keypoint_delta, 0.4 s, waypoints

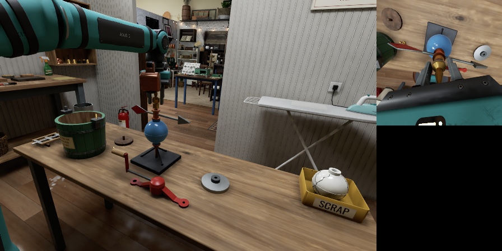R -125 185 735, 0 100 0, 100 0 -4, 38. Camera 471, 2 36 93, 100 -5 0

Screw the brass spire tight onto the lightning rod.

R500502500507499455492499544
